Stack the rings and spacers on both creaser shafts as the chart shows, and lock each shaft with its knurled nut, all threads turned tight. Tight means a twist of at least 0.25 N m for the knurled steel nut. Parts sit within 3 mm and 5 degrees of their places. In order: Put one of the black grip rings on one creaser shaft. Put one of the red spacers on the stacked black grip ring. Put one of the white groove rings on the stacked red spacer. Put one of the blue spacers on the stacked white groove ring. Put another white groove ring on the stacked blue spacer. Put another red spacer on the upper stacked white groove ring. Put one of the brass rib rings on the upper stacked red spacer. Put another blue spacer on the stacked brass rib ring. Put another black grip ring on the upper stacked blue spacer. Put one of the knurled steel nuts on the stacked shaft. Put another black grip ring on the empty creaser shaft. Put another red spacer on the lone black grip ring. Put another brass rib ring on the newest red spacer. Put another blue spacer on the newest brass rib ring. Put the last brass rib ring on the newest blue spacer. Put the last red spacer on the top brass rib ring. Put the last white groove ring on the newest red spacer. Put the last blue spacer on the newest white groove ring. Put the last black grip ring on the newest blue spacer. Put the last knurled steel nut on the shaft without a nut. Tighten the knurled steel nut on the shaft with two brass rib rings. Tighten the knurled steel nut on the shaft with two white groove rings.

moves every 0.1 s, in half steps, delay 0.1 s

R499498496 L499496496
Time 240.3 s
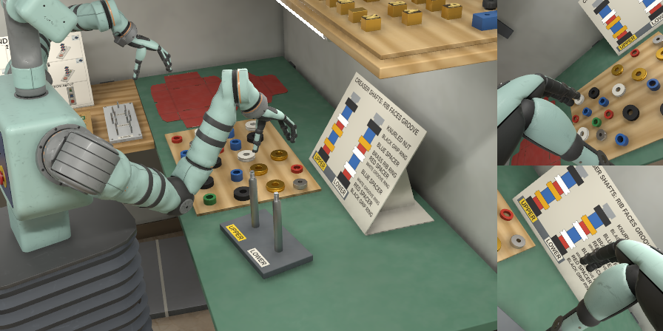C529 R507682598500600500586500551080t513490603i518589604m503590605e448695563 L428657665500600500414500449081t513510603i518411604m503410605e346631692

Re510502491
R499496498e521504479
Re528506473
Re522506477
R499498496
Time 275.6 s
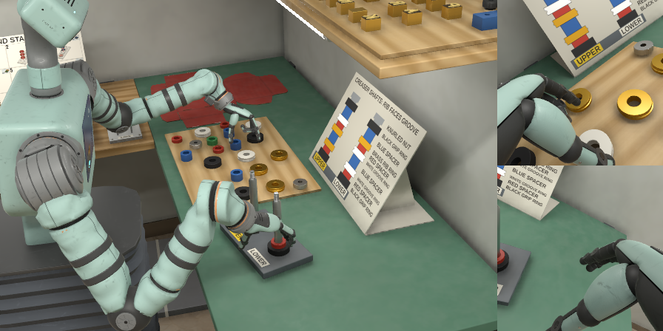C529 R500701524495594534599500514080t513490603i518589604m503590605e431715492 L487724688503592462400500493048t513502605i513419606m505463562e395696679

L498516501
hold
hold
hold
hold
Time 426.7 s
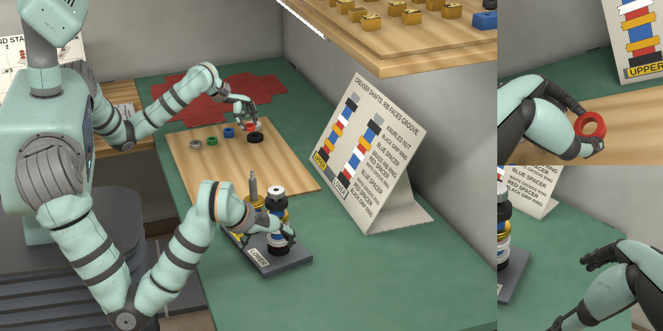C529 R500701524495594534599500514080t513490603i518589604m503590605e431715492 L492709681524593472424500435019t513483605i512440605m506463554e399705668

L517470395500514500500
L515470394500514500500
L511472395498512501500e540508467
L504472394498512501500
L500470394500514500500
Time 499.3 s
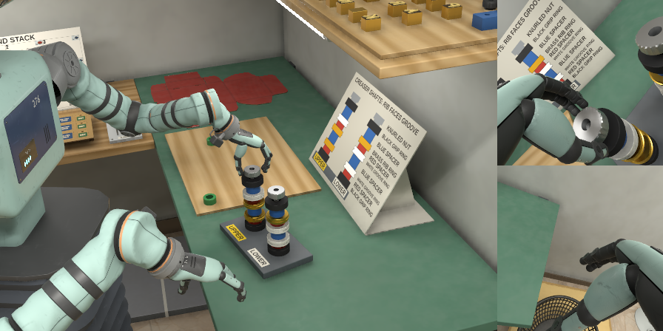C529 R476679461504594534599500488080t513490603i518589604m503590605e394665409 L494697593500600499407500463046t513490605i520432605m505431606e417678629

L498496499502398501500e524556318
L495498497504416501500
L493500496503440503500t501498500
L495500497503468503500
Lt500499500
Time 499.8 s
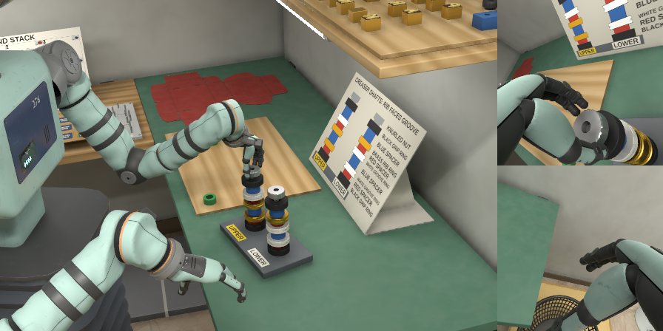C529 R477679460504594534599500488080t513490603i518589604m503590605e394665409 L494696593501600499466499406046t513490605i520432605m505431606e422689590

hold
hold
Lt500497500i500503500m500503500
L500496500t500495500i500505500m500505500
L500496500500502500500i500505500m500505500
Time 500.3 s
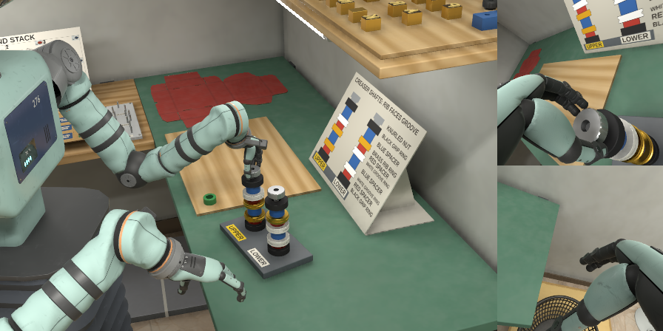C529 R476679461504594534599500488080t513490603i518589604m503590605e394665409 L493697593500600500470500405045t513489605i520433605m505432606e423689587

L499498502t500501500i500505500m500505500
Li500505500m500505500
L499498502500504500500i500505500m500506500
L499498502500522500500i500505500m500506500
L501498502500542500500t500498500i500501500m500501500
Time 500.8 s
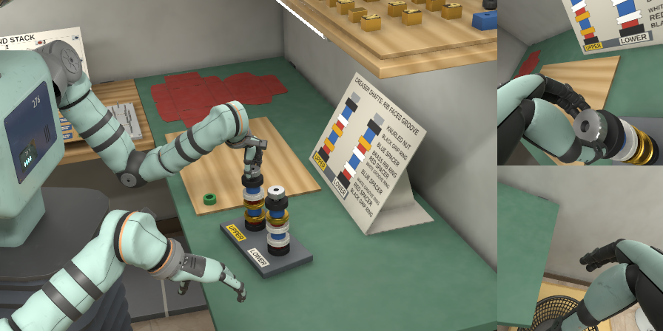C529 R476679461504594534599500488080t513490603i518589604m503590605e394665409 L494696593500600500468500405037t513489605i520440605m505440606e423689588

L500498500498568501500t500493499i499502499m500502498
L498498501498588501500t500488499i499504499m500503498
L498498501498594501500t500486498i499506499m500506498
L498498501498596501500
L498498501498598501500i499506499m500507498
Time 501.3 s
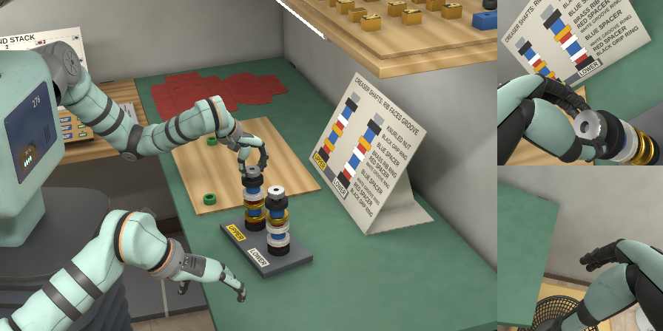C529 R476679461504594534599500488080t513490603i518589604m503590605e394665409 L494697593500600501416500445033t514487605i520442605m505441605e418683619

L499498502498596501500t498488498
L499498502498596501500i499507498
L497498503498596501500
L497498503498596501500e503462530
L499498502498596501500
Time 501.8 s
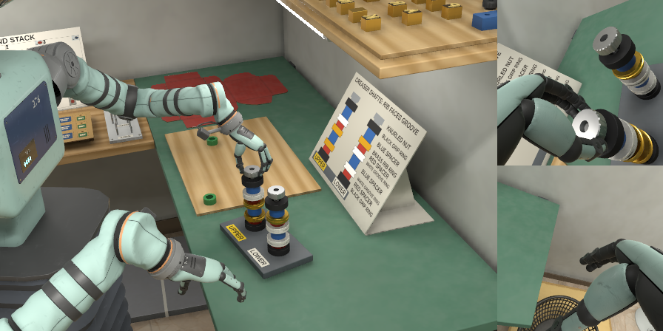C529 R476679461504594534599500488080t513490603i518589604m503590605e394665409 L494697592499600501406499535033t514486604i520441605m505441605e413667642

L499496502498596501500e531478499
L499496504498596501500t497488498
L499498504498596501500
L499498502500596500500
L499496502500596500500e568484463
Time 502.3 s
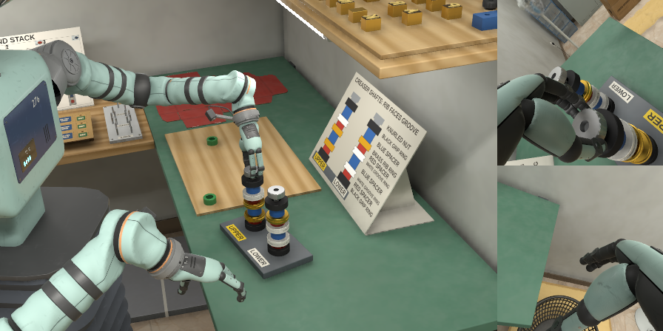C529 R476679461504594534599500488080t513490603i518589604m503590605e394665409 L493697592500600500471500596033t514486604i520441605m505441605e423660642

L499496504500596500500
L499498504500596500500t496489498i500507499
L501496502500594500500
L501496502500580500500
L501496502502558499500
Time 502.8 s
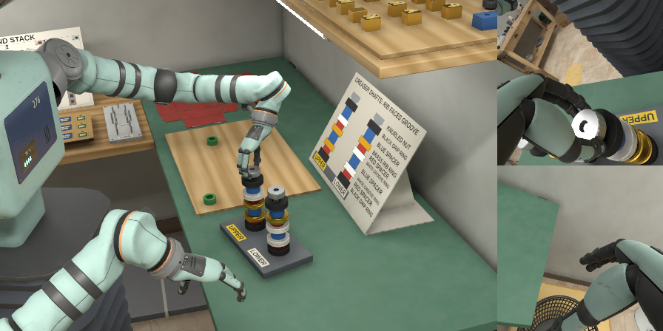C529 R476679461504594534599500488080t513490603i518589604m503590605e394665409 L493697592500600500558500582033t513486604i521441605m505440605e440654631

L502496501502532499500
hold
hold
hold
Lt499492499i499505499m500507498
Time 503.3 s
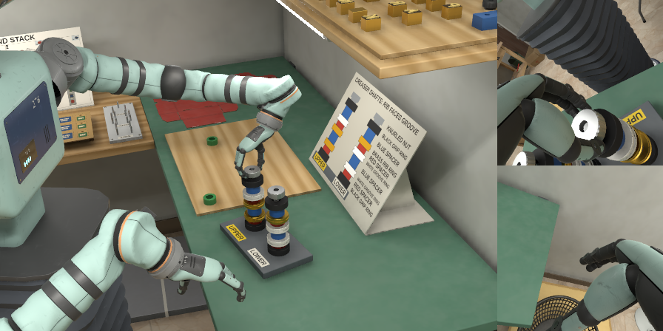C529 R476679461504594534599500488080t513490603i518589604m503590605e394665409 L493697593500600500578500563033t512486604i521441606m506440605e445651628

L502496499500496500500t500497500i500502500m500502500
L502496499500476500500t500501500i500499500m500499500
L502498499501454498500t500501500i500499500m500499500
L502498499501428498500t500502500i500498500m500499500e457530529
L500498500500408500500t500503500i499498500m500498500
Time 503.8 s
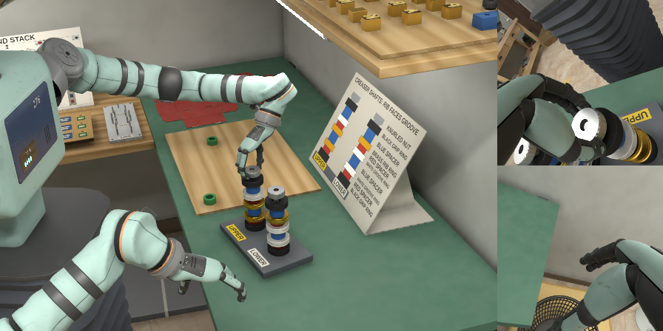C529 R477679461504594534599500488080t513490603i518589604m503590605e394665409 L493697592500600500560500580037t512487604i522438606m506437606e442653630

L500496500500402500500t500506500i499494500m500494500
L500496500499400498500t500504500i499493499
L500498500499400498500t500501500e431526535
L500498500498400499500t500498500
L500496500498400499500i499500500e444516523
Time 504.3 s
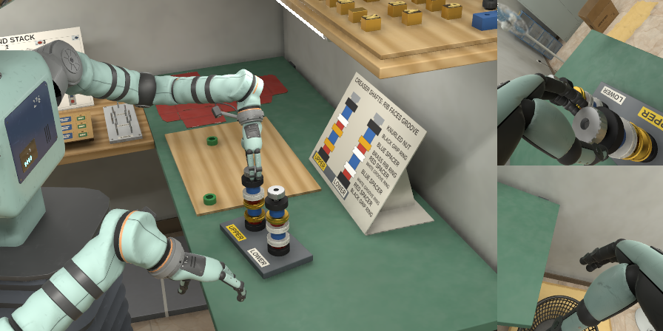C529 R476679461504594534599500488080t513490603i518589604m503590605e394665409 L494697592500600501470499595047t512491604i520431605m506432606e424660641

L500496500500402500500
L500498500500402500500e470518503
L498498501499402498500
L498496501499400498500e496538472
L499496502502400499500
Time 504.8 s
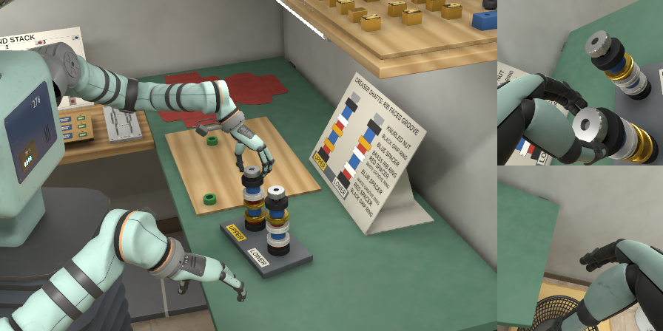C529 R476679461504594534599500488080t513490603i518589604m503590605e394665409 L494697593499600500405499531046t512490604i520432605m506431606e414665644

L501498502502400499500e524550439
L501498502502400499500
L498496501502400499500
L496498501502404499500
L498498499502420501500t501500500
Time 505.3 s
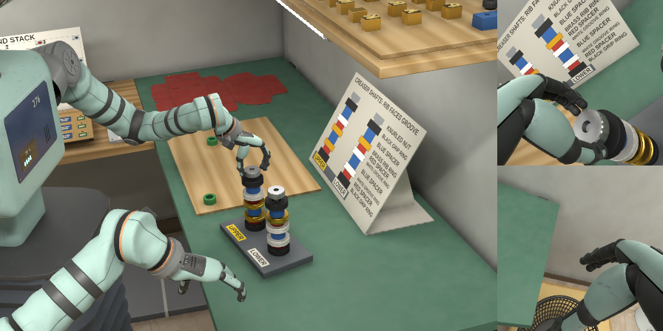C529 R477679461504594534599500488080t513490603i518589604m503590605e394665409 L494697593501600498420500439046t512490604i519432605m506431606e419679625

L498498499503440503500
L496500499503468503500
hold
L496498501502500501500
hold
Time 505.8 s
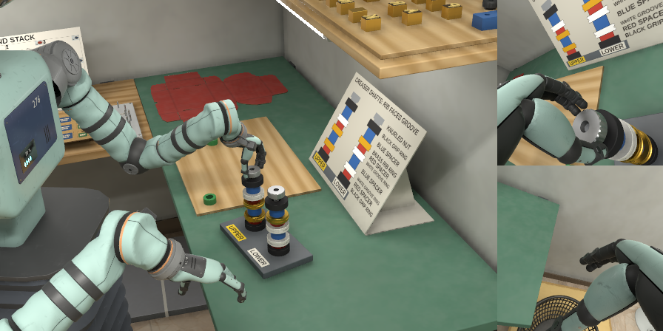C529 R477679460504594534599500488080t513490603i518589604m503590605e394665409 L494697593500600500448500415046t513490604i519432605m506431606e422688602

hold
L500498500t500497500i501503500m500504499
L500498500500502500500t500495500i501505500m500506499
Lt500495500i500505500
L498498501t500501500i500505500m500505500
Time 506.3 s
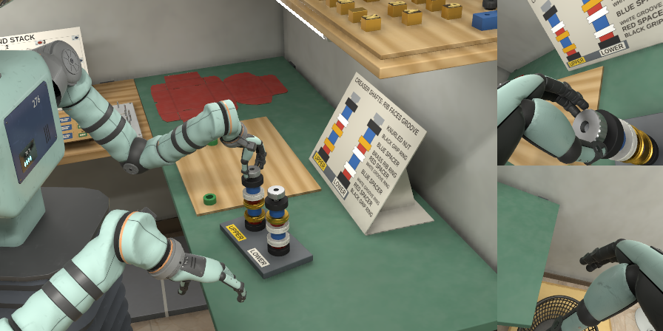C529 R477679461504594534599500488080t513490603i518589604m503590605e394665409 L494697593500600500447500415041t513488604i520435605m506436605e422688602

Lt500501500i500505500m500505500
L499498502500504500500i500505500m500505500
L501498502500522500500i500505500m499500500
L500496500499546498500i500502500
L498496501498572499500t500494500m500502500
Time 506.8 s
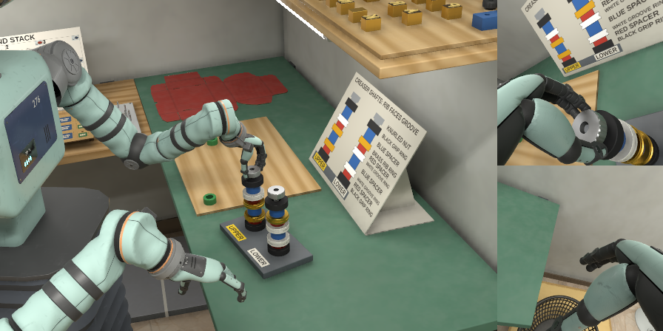C529 R477679461504594534599500488080t513490603i518589604m503590605e394665409 L494697593500600501437500422037t512490604i520441605m505440605e422687607

L496498501498592501500t501489499i499503499m500505499
L496498501499600502500t501486498i499505499m500507498
L498498501498604501500
L498496501498604499500t498487498i499508498m500507498
L498496501498602501500
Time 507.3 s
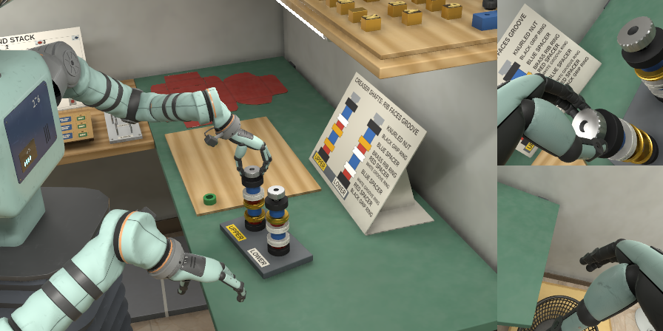C529 R476679461504594534599500488080t513490603i518589604m503590605e394665409 L494697592499600501400499501033t515486604i520441605m505441605e416670638

L498496501498602501500t497488498e499458532
L498496501498602499500
L499496502498602499500e527478500
L499496502498600501500
L499496502500602500500
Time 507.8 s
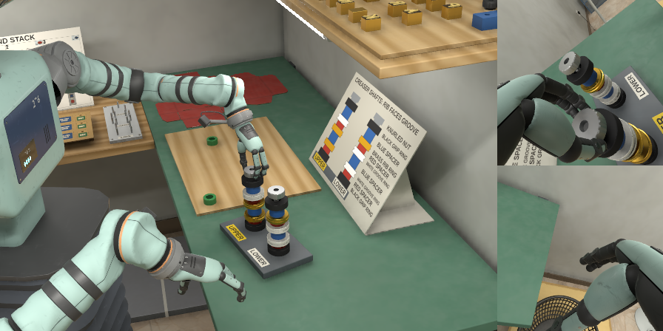C529 R476679461504594534599500488080t513490603i518589604m503590605e394665409 L493697592500600501444499583033t514487604i520441605m505441605e417659646

L499496502500602500500e565492464
L499496502498602501500
L499496502498604501500
L499496502500604500500
L501496502502598499500
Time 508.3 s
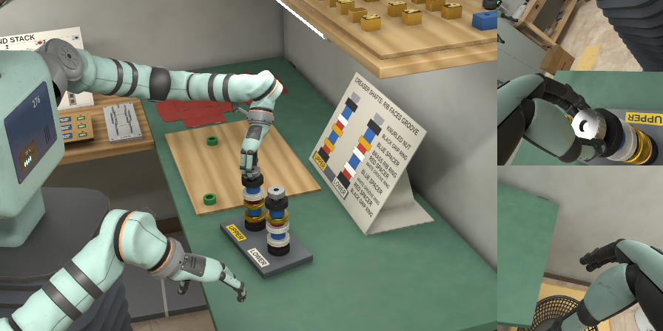C529 R476679461504594534599500488080t513490603i518589604m503590605e394665409 L493697592500600500538500593033t514486604i520441605m505440605e434655637

L501496502502582499500
L501496502500562500500
L501496502500536500500
hold
hold
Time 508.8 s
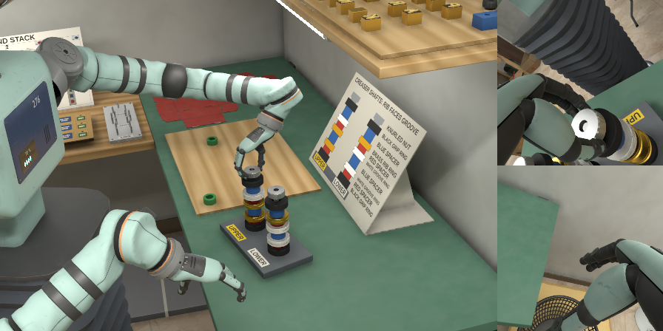C529 R476679461504594534599500488080t513490603i518589604m503590605e394665409 L493697593500600500582501557033t513486604i520441605m505440605e446649627

Lt498491499i499506499m500506498
L502496499502496499500t499497500i500502500m500502500
L502496499500476500500t500501500i500499500m500499500
L502496499499454498500t500502500i500499500m500499500
L502496499499430498500t500502500i500499500m500499500
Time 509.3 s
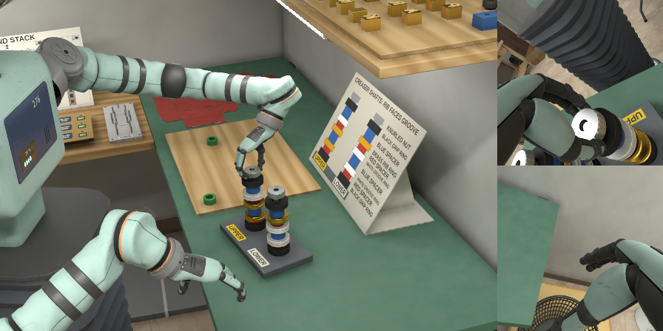C529 R476679461504594534599500488080t513490603i518589604m503590605e394665409 L493697593500600500574500567036t513487605i521439606m506438606e445650628

L500498500500410500500t500503500i500498500m500499500e443530542
L500498500500400500500t500505500i499494500m500494500
L500496500500398500500t500503500i499493499m500494499
L500496500499400498500t500501500i499496499
L500498500499400498500t500499500i500499500e433516536
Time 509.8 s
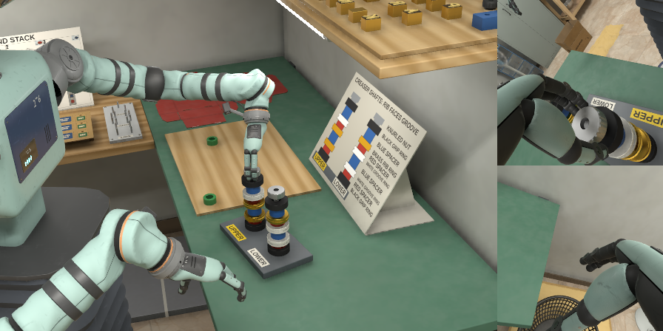C529 R476679461504594534599500488080t513490603i518589604m503590605e394665409 L494697593499600501496499600046t513491605i520432605m506432605e430656640

L500498500499400498500
L500496500499400498500e452508522
L499496498499400498500
L499496498499400498500e478522496
L500496500499402498500
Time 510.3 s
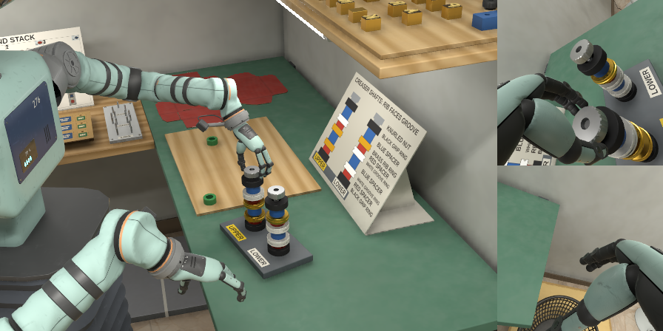C529 R476679461504594534599500488080t513490603i518589604m503590605e394665409 L494697593499600501416499554046t513490604i520432606m506431605e416658647

L498496501499400498500
L498498501499400498500e521552450
L501498502500400500500
L498498501502400499500
L498496501504404499500
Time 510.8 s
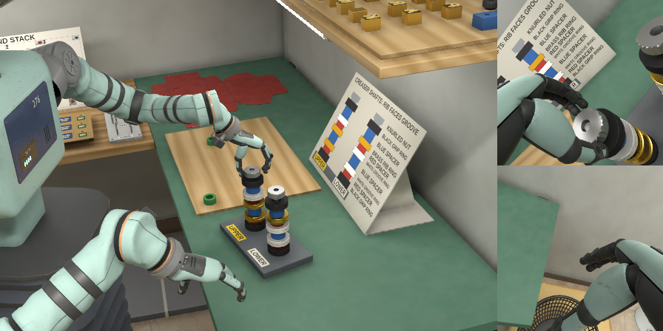C529 R476679461504594534599500488080t513490603i518589604m503590605e394665409 L494697593500600499408499462046t513490604i520432606m506431605e418670637

L498496501502420501500
L496496499502440501500
L496498499502468501500
hold
hold
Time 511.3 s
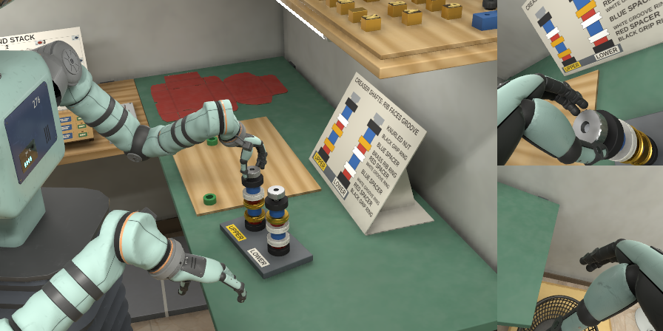C529 R477679460504594534599500488080t513490603i518589604m503590605e394665409 L494697593500600499442500418046t512490605i520432606m506431605e423684612

hold
Lt500497500i500503500m500503500
Lt500495500i500505500m500505500
L498498499500502500500t500495500i500505500
Lt500501500i500506500m500505500
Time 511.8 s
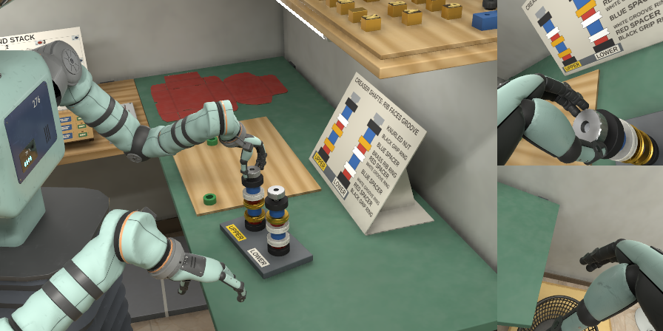C529 R476679461504594534599500488080t513490603i518589604m503590605e394665409 L494697593500600500442500419041t512488605i520435606m506435605e423684612

Lt500501500i500506500m500505500
L499496502500504500500i500506500m500505500
L499496502500522500500i500501500m500505500
L498498501500546500500t501499500i500502499m499500500
L498498499500572500500t501493499i499504499m500501499
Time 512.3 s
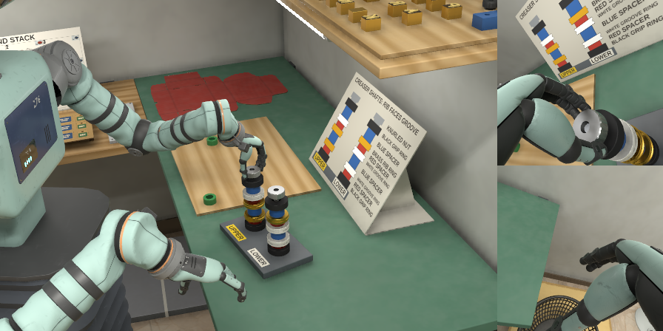C529 R477679461504594534599500488080t513490603i518589604m503590605e394665409 L494697593500600500432500427037t512489605i520440606m506440605e423682616

L498498499498592501500t501488499i499506499m500503499
L498496501498602501500t500486498i499507498m500505498
L498496501498602501500t499488498
L498496501498602501500t498487498i499509498m500506498
L498496501498602501500t498488498m500506499e484454538
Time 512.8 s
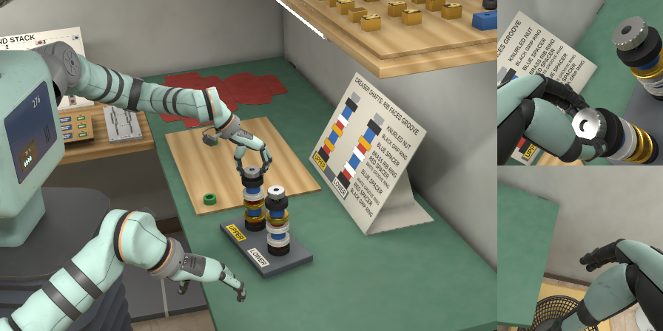C529 R476679461504594534599500488080t513490603i518589604m503590605e394665409 L494697593499600501400499507033t514486604i520441605m505440605e417664643

L498496501498602501500
L496496501498602501500
L497496503498602501500e529488493
L499496502498602501500
L498496501498602501500
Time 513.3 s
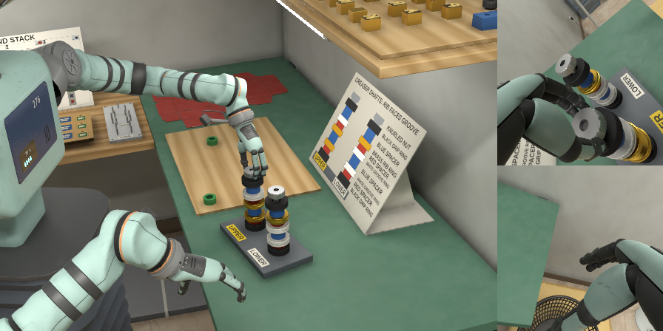C529 R476679461504594534599500488080t513490603i518589604m503590605e394665409 L493697592499600501450499587033t514486604i520440605m505440605e419654648

L497496503498602501500
L497496503498604501500
L498496501500604500500
L498496501500602500500
L499496502500600500500
